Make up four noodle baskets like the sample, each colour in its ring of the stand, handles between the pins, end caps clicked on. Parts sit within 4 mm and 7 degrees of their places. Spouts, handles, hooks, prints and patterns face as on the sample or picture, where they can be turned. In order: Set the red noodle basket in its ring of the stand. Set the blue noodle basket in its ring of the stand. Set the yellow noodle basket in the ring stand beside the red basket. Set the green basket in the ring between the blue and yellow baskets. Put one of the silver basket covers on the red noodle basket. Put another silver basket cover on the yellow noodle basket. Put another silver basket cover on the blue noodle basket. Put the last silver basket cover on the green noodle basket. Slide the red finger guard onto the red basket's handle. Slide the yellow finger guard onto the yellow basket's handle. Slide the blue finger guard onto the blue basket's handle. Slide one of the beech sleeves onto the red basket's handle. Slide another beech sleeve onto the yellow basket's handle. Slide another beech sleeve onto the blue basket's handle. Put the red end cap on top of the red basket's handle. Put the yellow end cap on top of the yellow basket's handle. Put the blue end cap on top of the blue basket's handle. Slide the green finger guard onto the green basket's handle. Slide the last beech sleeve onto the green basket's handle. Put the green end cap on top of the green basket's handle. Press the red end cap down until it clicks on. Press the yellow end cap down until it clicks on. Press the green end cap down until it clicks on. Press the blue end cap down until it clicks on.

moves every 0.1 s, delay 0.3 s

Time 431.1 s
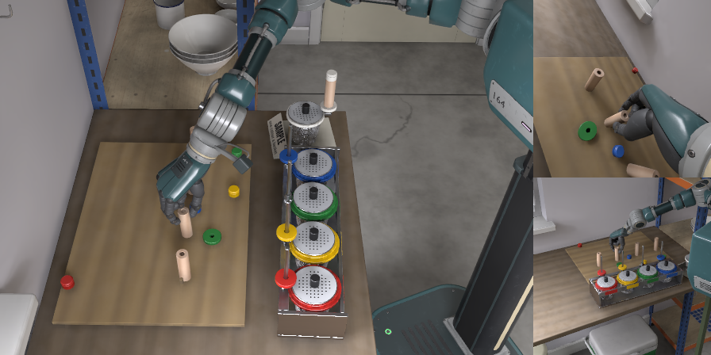C547 R461743452500600500417500445007t515532624i516564625m506544572r490540564l479539558e521658530

Rt500504499i500495499m500500497r500500497
Rm500500497l500500498
Rr500501498l500501499
R501494500t501505499
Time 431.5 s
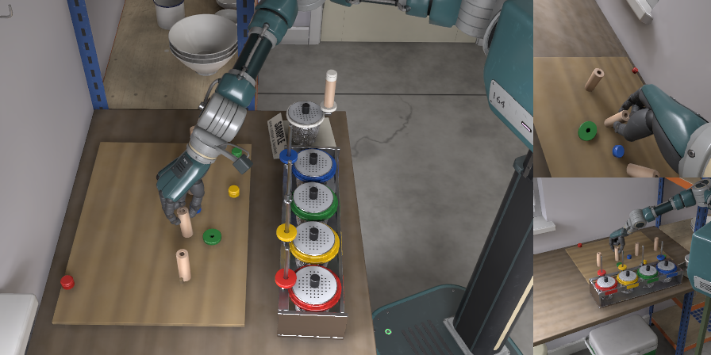C547 R461743452500600500417500445007t515532624i515565625m506544569r490540561l479540555e521658530

R502484500
R504472497
R509463493500499501500e502481505
R517460485500498500500
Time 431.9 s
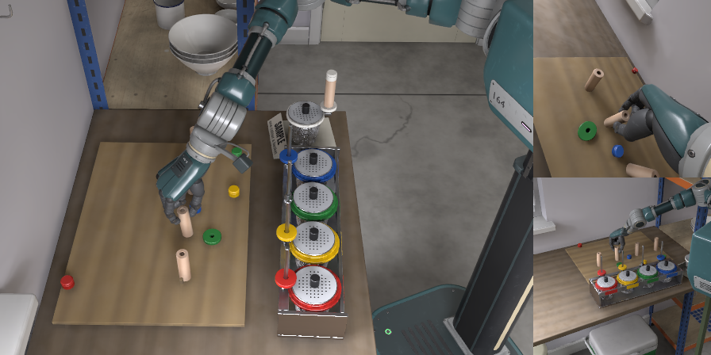C547 R461740452500600500417500444008t515531624i515565625m506544567r490541559l479541554e521657531

R527462477500497500500
R535467470501496500500
R538469467501496500500
R538470467500496500500r500501500e498483486
